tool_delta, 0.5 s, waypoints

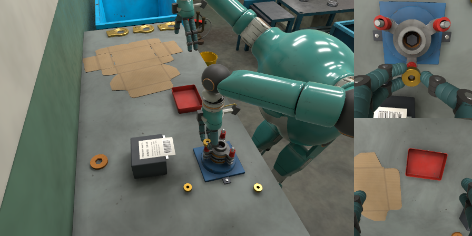R 22 443 889, 0 100 0, 39 0 -92, 126, tips 0 -75 146, 12 74 147, -12 74 147. L 90 594 504, -1 100 -1, 20 -1 -98, 18, tips 0 18 145, 12 -16 146, -12 -18 146. Base. Camera 715, -1 70 72, 100 1 0

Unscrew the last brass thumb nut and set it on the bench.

R500500500 L499500500501500612515t500508501i500493501m500493500
